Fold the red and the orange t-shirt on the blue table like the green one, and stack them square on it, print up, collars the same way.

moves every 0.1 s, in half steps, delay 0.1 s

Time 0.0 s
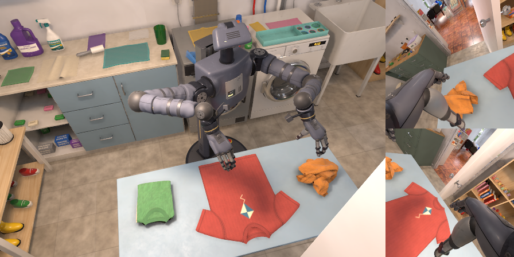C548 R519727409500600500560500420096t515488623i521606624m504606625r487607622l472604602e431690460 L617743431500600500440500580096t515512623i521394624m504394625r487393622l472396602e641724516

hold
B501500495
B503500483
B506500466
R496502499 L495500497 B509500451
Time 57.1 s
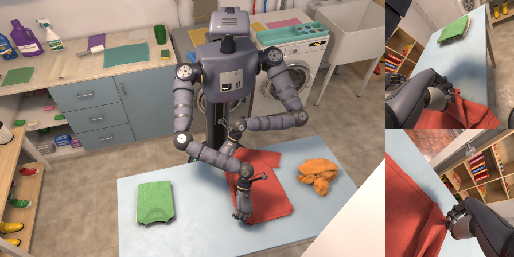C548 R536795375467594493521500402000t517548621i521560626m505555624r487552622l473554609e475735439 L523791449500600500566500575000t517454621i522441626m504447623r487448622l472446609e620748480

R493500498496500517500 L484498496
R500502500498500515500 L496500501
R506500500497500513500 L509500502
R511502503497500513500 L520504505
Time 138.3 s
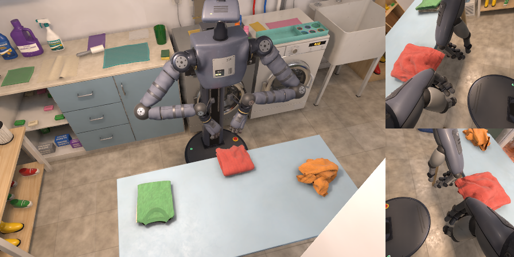C548 R512799508487594530581527448007t515536624i521558626m504558626r487559622l472560609e418746505 L544799516499595532552473581008t515464625i521442626m504441625r488441622l472439609e635756543

hold
hold
hold
hold
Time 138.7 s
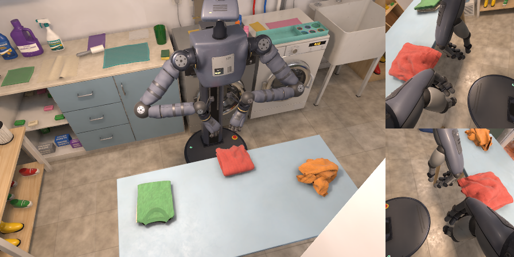C548 R513799508487594531581528448007t515536624i521558626m504558626r487559622l472560609e418746504 L544800515499594533552472581008t515464625i521442626m504441625r488441622l472439609e635756543

hold
hold
hold
R499502496494502493500t500497500i500502500m500503500r500502500l500503500 L503502497491498504500t500502500i500498500m500498501r500498500l500498500
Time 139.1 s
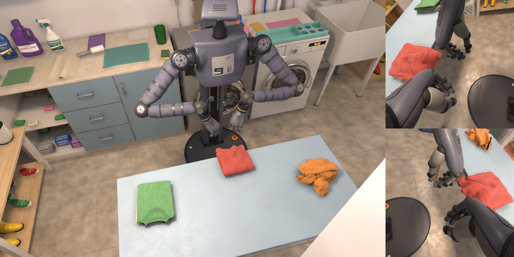C548 R512799509487594531581528448007t515536624i521558626m504558626r487559622l472560609e418746505 L544799516499594533552473581008t515464625i521442626m504441625r488441622l472439609e635756543

R495502497486506485500t500496500i500504500m500504500r500504500l500504500 L506502499481494507500t500504500i500496500m500497501r500496500l500496500
R493502498483506482500t500495500i500504500m500505500r500504500l500505500 L508502500477494508500t500505500i500495500m500496500r500495500l500495500
R495502495483506484500i500503500r500503500 L508502498478494510500t500503500i500497500r500497500l500497500
R496504493481508484500t500496500i500504500m500504500r500504500l500504500 L507504496478492510500t500505500i500496500m500495500r500496500l500496500
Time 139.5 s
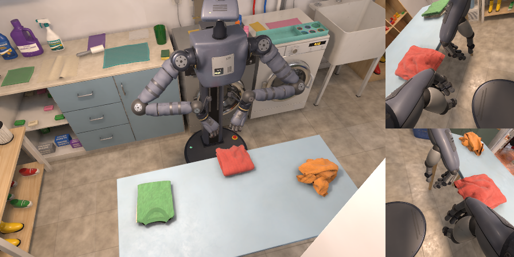C548 R512800508496597523581516444015t515532624i521562625m504562626r487562622l472564609e413744509 L545800515494597522550484585014t515468625i521438626m504439626r488438622l472436609e638756549

R498506492481508482500t500497500 L507504496477492508500t500503500m500497500
R497504495483506482500t500495500i500505500m500505500r500505500l500505500 L505506497477494508500t500505500i500495500m500495500r500495500l500495500
R495504497483506484500t500497500m500503500 L505504497477494508500t500503500i500497500m500497500r500497500l500497500
R495506497481508484500t500494500i500505500m500505500r500505500l500505500 L505504497477492508500t501506500i500495500m500495500r500495500l500495500
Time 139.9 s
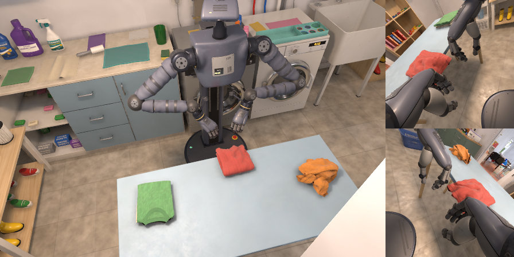C548 R512801506510599510579498439023t515528624i521566625m504566626r487567622l472569609e407742517 L546801513487599505546501589023t514472625i521434626m504434625r488433622l472431609e641756559

R499506494481508484500t500497500m500503500r500503500 L505504497477492508500t501503500i500497500m500498500r500498500l500498500
R499504494481508484500t500494500i499506500m500506500r500505500l500505500 L503506497475492508500t500506500i500494500m500494500r500494500l500494500
R499504496480508485500t500497500i499503500m500503500r500503500l500503500 L503506497475492508500t500503500i500497500m500497500r500497500l501497500
R500506498480508485500t500494500i500506500m500506500r500506500l500506500 L503506497475492506500t500506500i500494500m500494500r500494500l501494500
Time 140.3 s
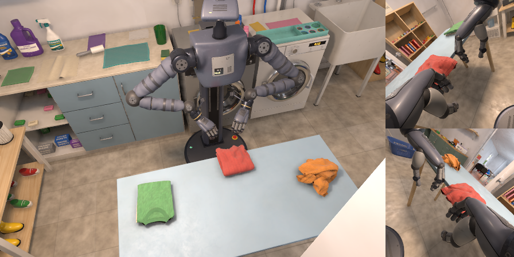C548 R512802504522597496574481436034t515523624i521572626m504572626r487572622l472574609e404742525 L547802512481597487541520589034t515477625i521429626m504429625r488429622l472427609e642757569

R499506496479508483500t500497500i500503500m500503500r500503500l500503500 L503506497475492506500t500503500i500498500m500498500r500498500l500498500
R499506496479508483500t500493500i500506500m500506500r500506500l501505500 L501506498475492506500t500507500i500494500m500494500r500494500l500494500
R499506496480508485500t500497500i500502500m500502500r500503500 L501508498475492506500t500503500i500498500m500497500r500497500l500497500e488508542
R499506496480508485500t500493500i500506500m500506500r500506500l501504500e505516550 L501506498475492506500t500507500i500493500m500493500r500493500l500493500e486508541
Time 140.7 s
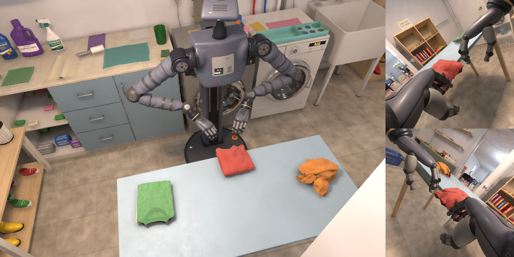C548 R512803503533592480567462436045t515517624i521577626m504577626r487578622l472579609e402744535 L547803511478592468534538586044t515483625i521424626m504424625r488423622l472421610e640758579

R499508496477508483500t500497500i500503500m500503500r500503500l500503500 L501506498473492507500t500502500i500497500m500497500r500497500l500498500
R500508498477508483500t500493500i500507500m500507500r500507500l500507500 L501506498473492507500t500507500i500493500m500493500r500493500l500496500
R500506498478508485500t501497500i500503500m500503500r500503500l500504500 L501508498474490504500t500503500i500497500m500497500r500497500
R501506496480508485500t501493500i500506500m500506500r501506500l500504500 L503508495474490504500t500507500i500493500m500493500r500493500l501495499
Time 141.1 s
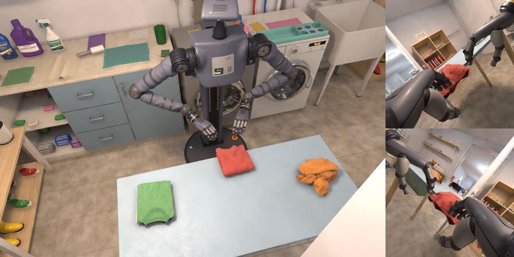C548 R512804502542583464557445439057t514511624i521583626m504583626r487583622l473585609e404748547 L548804510476583450527555579056t515488625i521418626m504417625r488417622l472415610e637760589

R500506494480508485500t500497500i500503500m500503500r501503500l500503500 L503506495474492504500t500504500i500496500m500497500r500497500l500496499
R501506496480508485500t500494500i500506500m500506500r500506500l500505499 L501506496475494506500t500507500i500494500m500494500r500494500l500494498
R501506496480506485500 L501506496477494506500l499495499
R503506495480504487500t500494500i500505500m500506500r500505500l500505498 L500506494476494504500t500505500i500495500m500494500r500494500l500495498
